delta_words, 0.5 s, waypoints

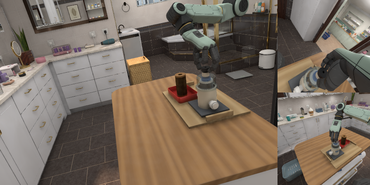R 239 281 816, -1 100 0, 57 0 -82, 43, tips 20 25 149, 30 88 150, 8 87 150, -13 48 80. Camera 1271, -7 39 92, 98 18 0

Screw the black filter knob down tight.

R right 0 cw 5 tipright 1 close 27t500514498i499493500m500492499r500500496
